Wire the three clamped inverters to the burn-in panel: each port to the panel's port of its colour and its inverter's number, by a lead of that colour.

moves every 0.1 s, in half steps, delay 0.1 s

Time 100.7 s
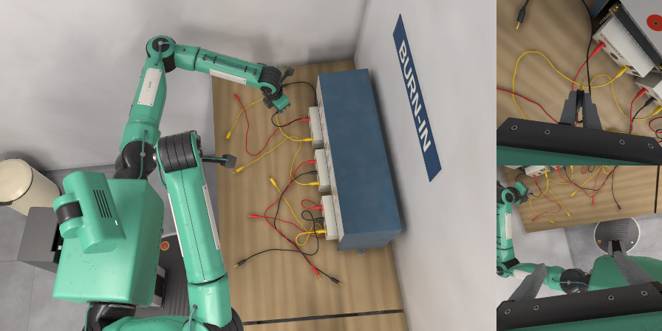C566 R453744354498597525508526404110e465736259 L501867460518598502547493412011e403800481

L498508466514568491500
L508524473511550493500
L521544485507530494500
L536560494503514497500
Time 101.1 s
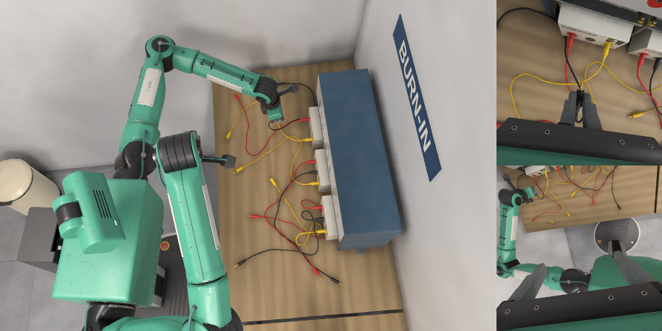C566 R452744354498597526508526404110e465736259 L504873455523597502510499401011e404802481

L543568498e552530492
L544570502e555534488
L544564502
L539558499
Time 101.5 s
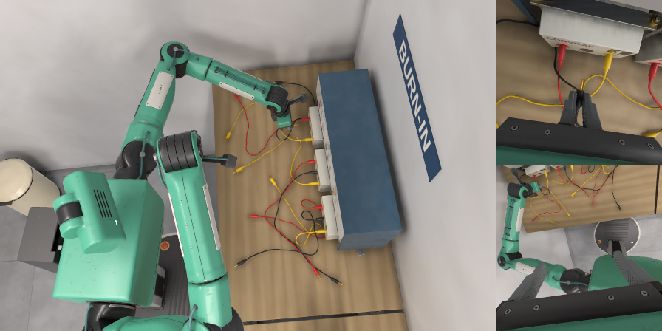C566 R453744354498597525508526404110e465736260 L514889455523597501508499400011e415809479

L535542500
L525522501
L514508499
L506500499
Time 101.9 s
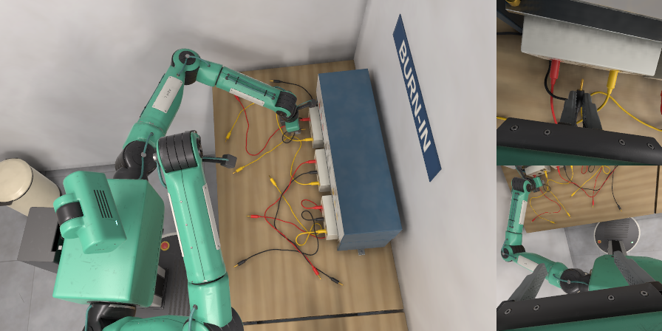C566 R453744354498597525508526404110e465736260 L520895456523597502508500400011e421814476

hold
hold
hold
hold
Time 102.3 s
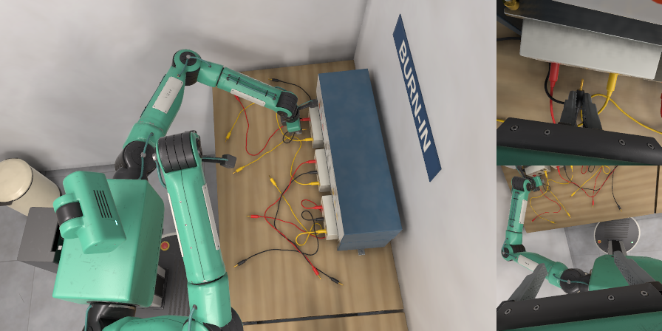C566 R453744354498597525508526404110e465736260 L520895456523597502508500400011e421814476

hold
hold
hold
hold
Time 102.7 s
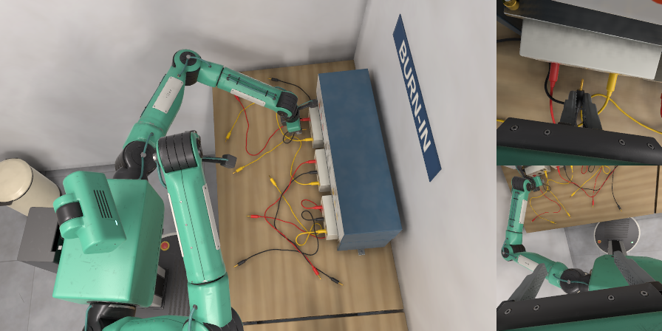C566 R453744354498597525508526404110e465736260 L520895456523597502508500400011e421814476

hold
L508496498
L518496498
L520496498
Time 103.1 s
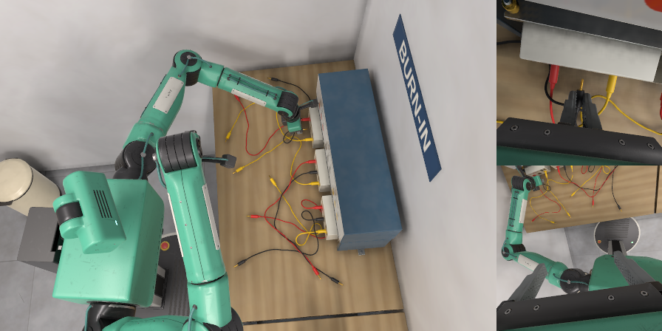C566 R452744354498597525508526404110e465736260 L522895456523597502508500400011e423815476

L516496500
L518496500
L522496499500502500500
L529496500
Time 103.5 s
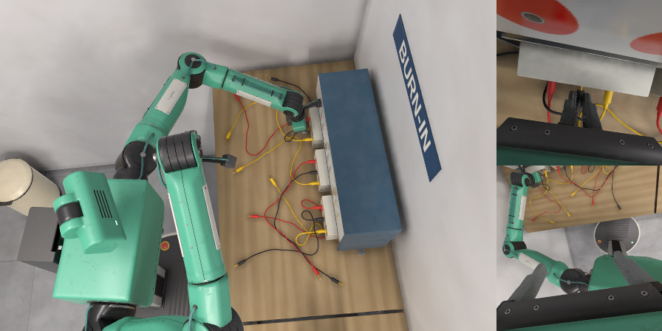C566 R452744354498597525508526404110e465736260 L526895456523597501508500400011e426816474

L533498501
L525498501
hold
L506496501
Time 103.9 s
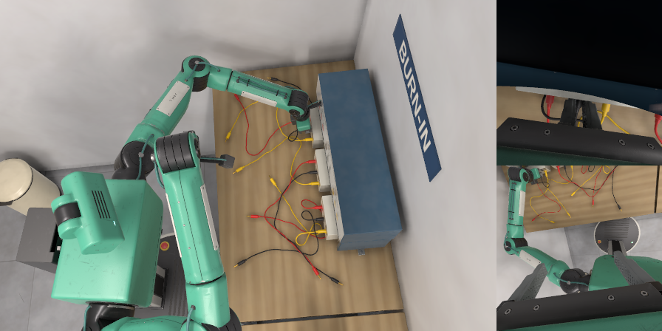C566 R452744354498597526508526404110e465736260 L529895456521598501508499400011e430818472

L496496499
L493496497
hold
hold
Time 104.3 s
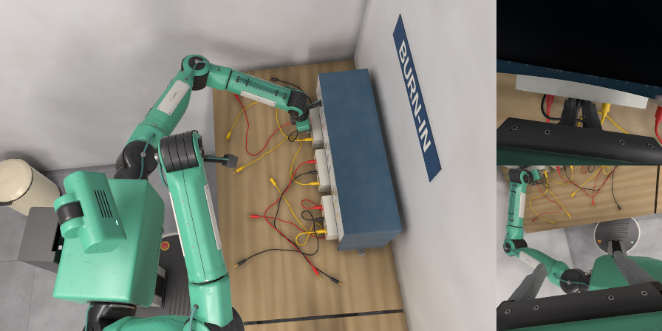C566 R453744354498597525508526404110e465736260 L529895456523597502508500400011e428817473

hold
L497496497500500498517
hold
L495496497500500500500
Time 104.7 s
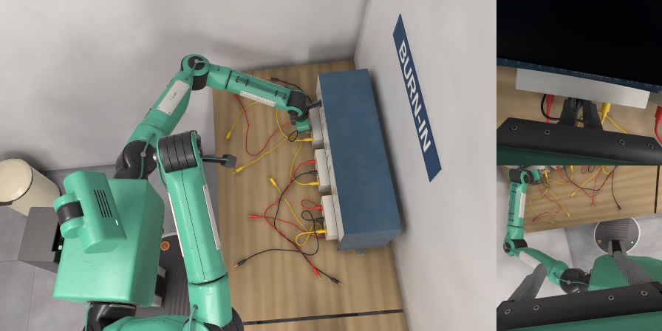C566 R453744354498597525508526404110e465736259 L529895456523597501508499400028e428817473

hold
L498496498
L496490499
L489478498500502500497
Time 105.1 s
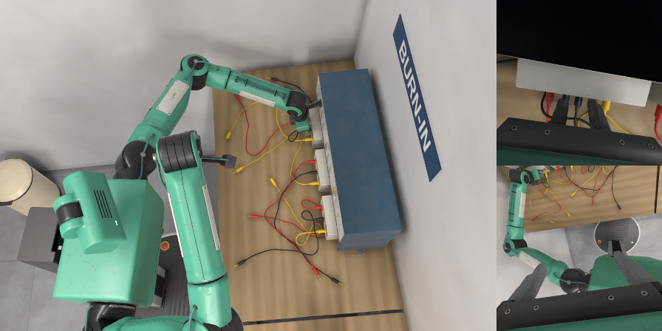C566 R453744354498597525508526404110e465736260 L528895456523597501508500400028e427817474

L476460495500504498500
L466446485500506498497
L465446463500508498500
L471456437498512498500
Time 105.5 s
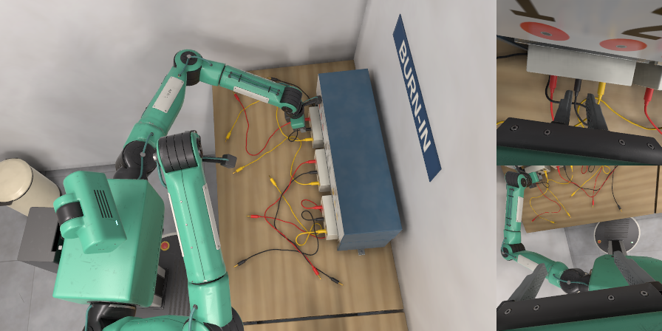C566 R452744354498597525508526404110e465736260 L522885452524597500504499400022e421812477

L487474409498514498500e510496498
L501490389499514496500
L509496377499514496500
L508498375498514498500
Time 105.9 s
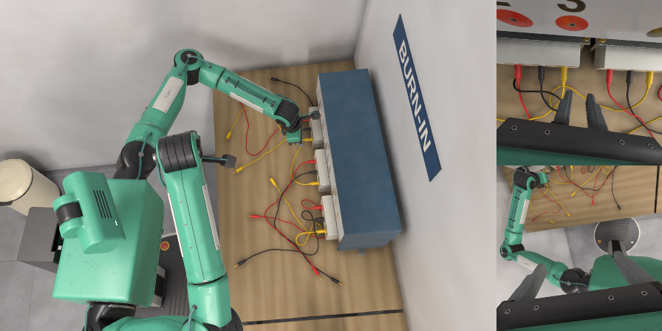C566 R453744354498597525508526404110e465736260 L522882430526596497493498400022e426814475

L507498377497514497500
L507498377497514497500
L507496375497514497500e561526463
L509496377499514496500e568524456
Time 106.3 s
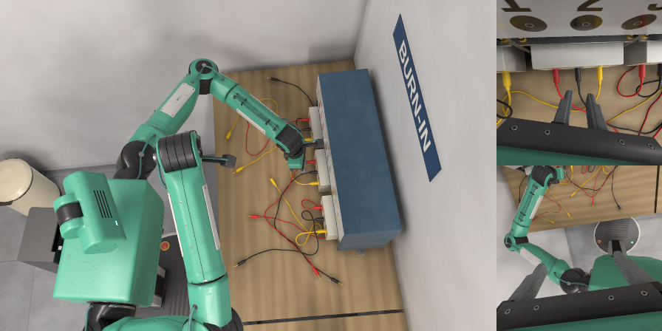C566 R452744354498597525508526404110e465736260 L524882404528596492483497402022e439820468

L509498377499514494500e565528452
L507498377499514494500e566530446
L507498377499514496500e567528442
L507496377499514496500e567526435
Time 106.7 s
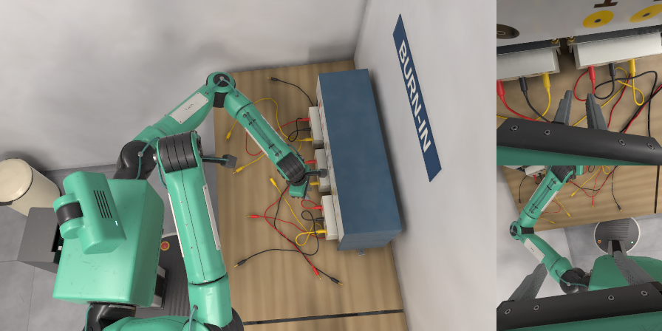C566 R453744354498597525508526404110e465736260 L527882377530595488473497404022e453826456

L507498377499514494500e564526430
L507498377499514494500e561524427
L507496377499514494500e560522421
L509496377499512494500e557518417
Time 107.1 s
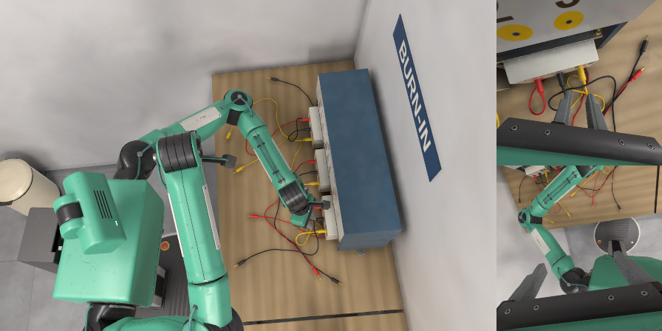C566 R453744354498597525508526404110e465736260 L529882351532593484462498407022e467831440

L507498377499512494500
L507498379499514494500
L510498381499514494500
L513498386499514494500
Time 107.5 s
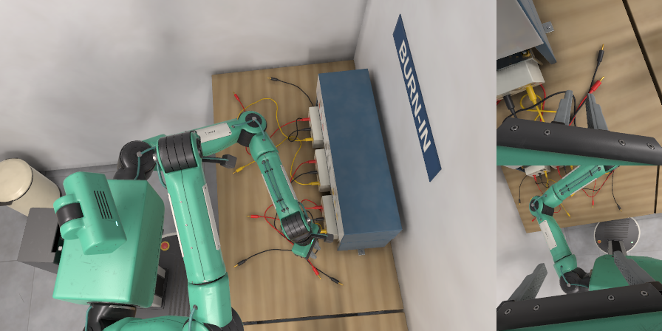C566 R453744354498597525508526404110e465736260 L531882324534592480453499412022e477834421

L531504409499510494500e531500419
L551512435499508494500
L558524468
L556532493
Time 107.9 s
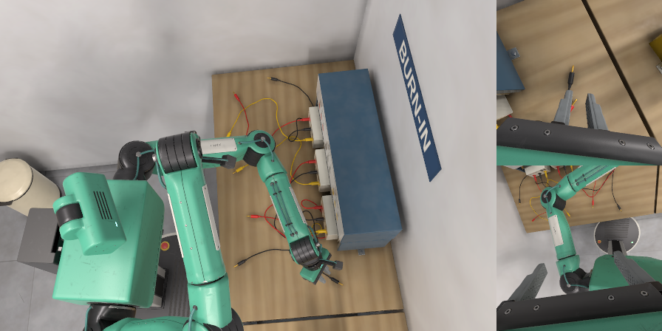C566 R453744353498597526508526404110e465735260 L541885309536591478448500415022e483835406

L536530504
L513524503
hold
L500502500
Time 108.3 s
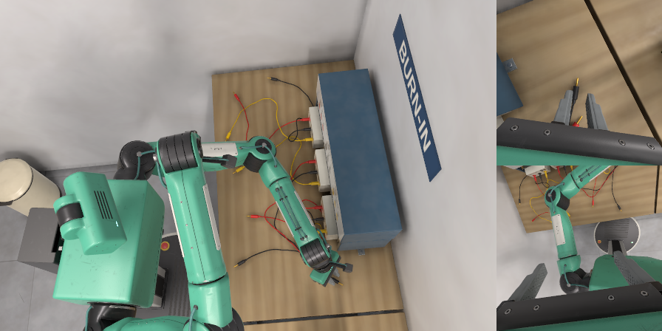C566 R453744354498597525508526404110e465735260 L546891310536591478448499415022e482837404

hold
hold
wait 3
L496498501
hold
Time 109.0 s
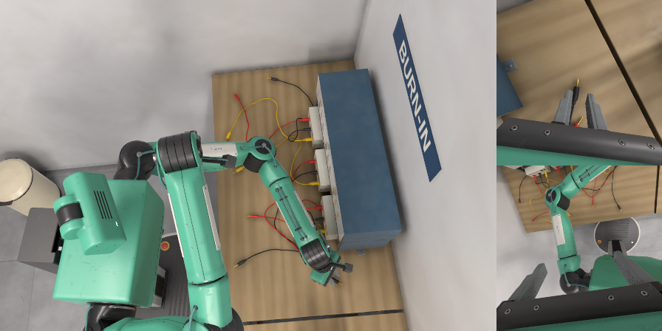C566 R453744354498597526508526404110e465735260 L546891310536591478448499415022e482837404

L498498500
hold
hold
L502510500
L506526501502500500500
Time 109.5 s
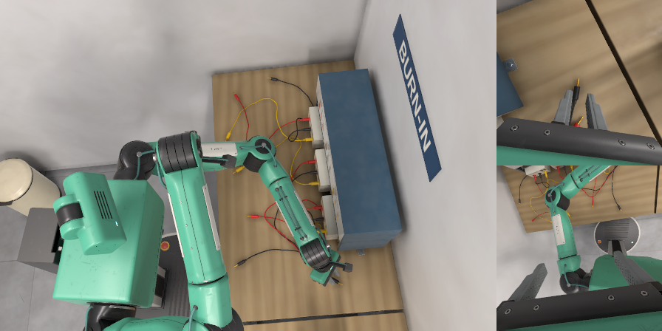C566 R453744354498597526508526404110e465735260 L547892310536591478448499415022e482837404

L506542501
L504546499
L500536498
L500518498500500498477
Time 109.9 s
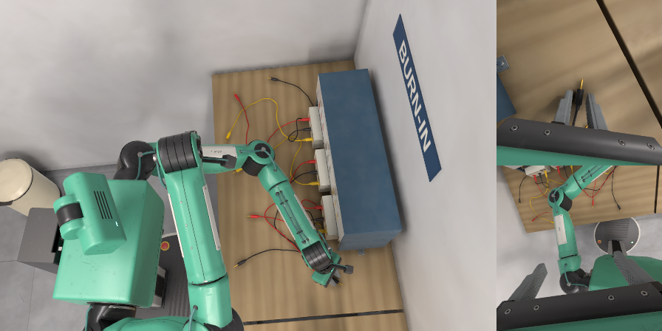C566 R453744354498597526508526404110e465735260 L548901311536591478448500415022e481841401

L498506498
hold
hold
hold
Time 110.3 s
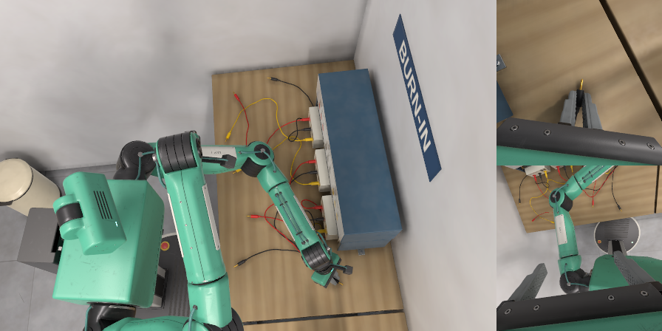C566 R453744354498597526508526404110e465735260 L548902310536591478448500415011e481842401

L496492499
L494480499e506488501
L481458498e509478510
L463438498
L445424500500498500500
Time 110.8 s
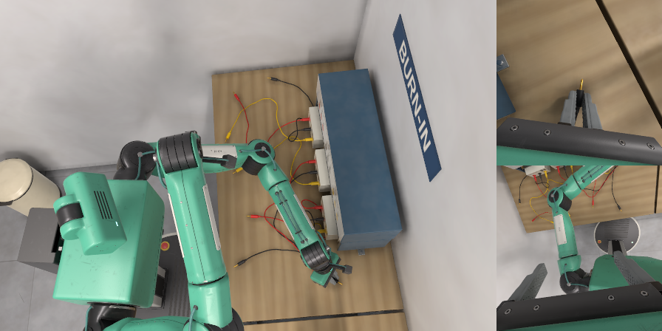C566 R453744354498597526508526404110e465736260 L545896310536590478448500415011e482838404

L432420509500498502500
L441432538500494502500
L456444567500488502500
L473460596501482504500e477478579
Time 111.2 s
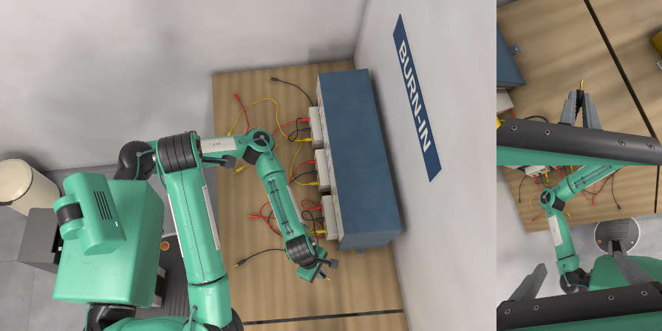C566 R452744353498597526508526404110e465736260 L533881316537591479451500413011e480834416

L483468615501480504500e469476587
L487470622500478502500e459478591
L487470624502478502500e453478591
L487472622502478502500e450476585
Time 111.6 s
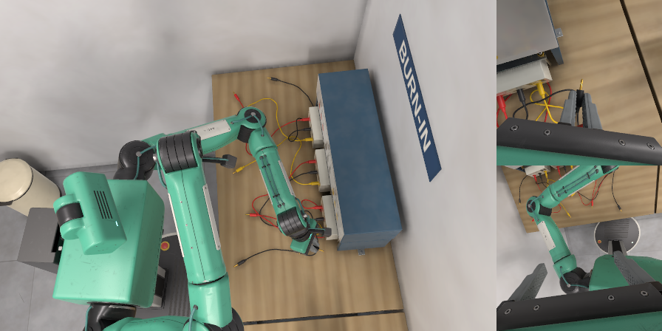C566 R453744354498597526508526404110e465735260 L529874340538591485465500406011e471829436

L486470620500480502500
L486470618502480502500
L486472620502478500500
L488472620502478500500
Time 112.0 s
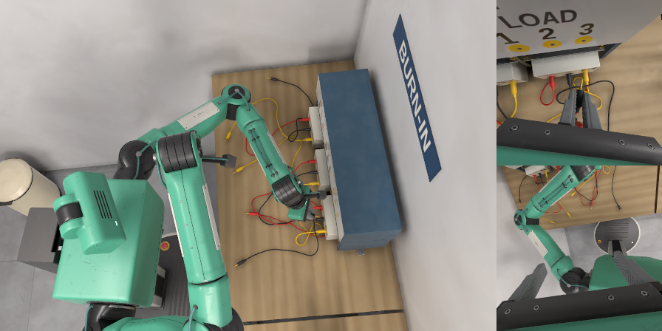C566 R453744354498597526508526404110e465735260 L526867367539592492480500402011e457823453

L488470620500480500500e429466567
L486470620500480498500e426464562
L487472616500478498500e428466553
L496484601502480498500
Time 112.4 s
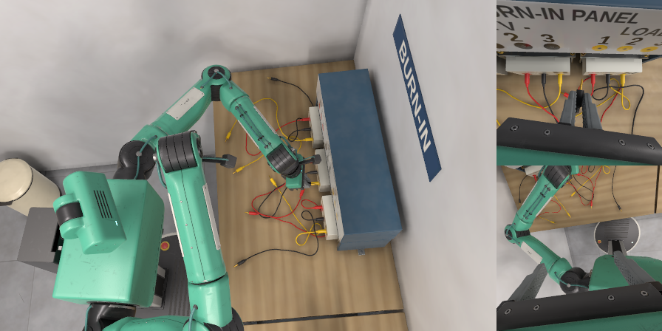C566 R453744354498597526508526404110e465736260 L524862394541591498496500400011e441816467

L509496584502484498500
L525510554502488500500
L534518525500492500500
L530516507
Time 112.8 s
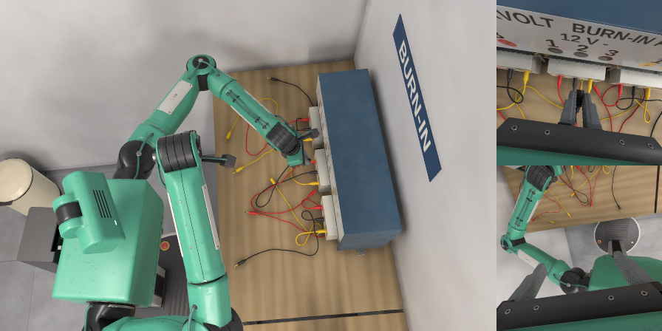C566 R452744354498597525508526404110e465736259 L527862409542591503507500400011e437815470

L518508500
hold
hold
hold
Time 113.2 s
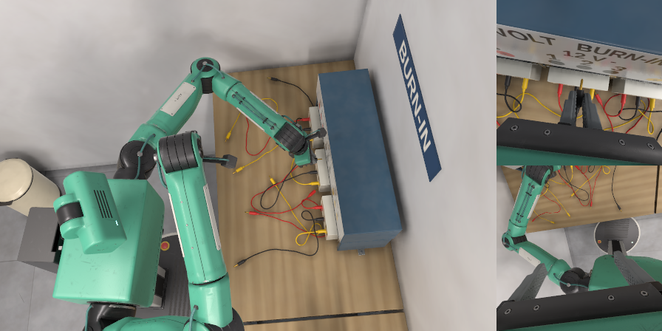C566 R453744354498597525508526404110e465736260 L531864410542591503508500400011e438816469

hold
L500498498
hold
L506498499
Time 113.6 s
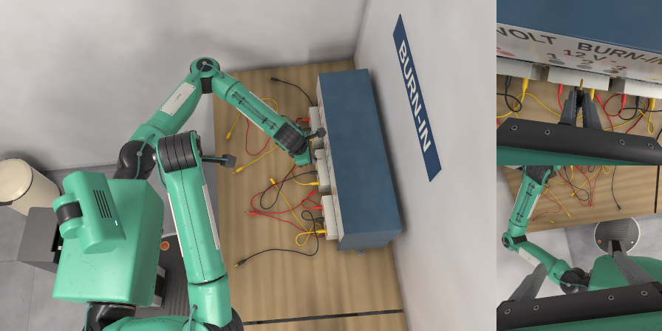C566 R453744354498597525508526404110e465736260 L531864410542591503508500400011e438816469

L518498500
L522498499
L520498498
L518496500
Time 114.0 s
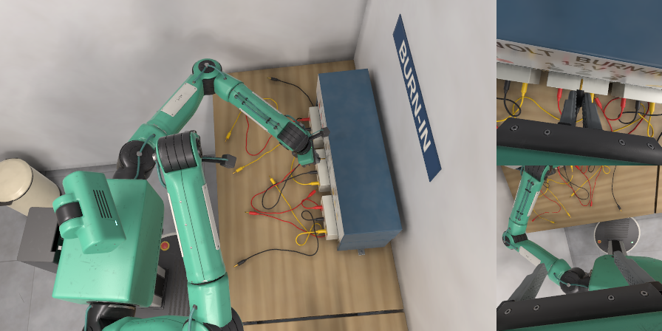C566 R453744354498597525508526404110e465736260 L535864410541591503508500400011e441817467

L518496500
L527496500
L533498501
L531498501
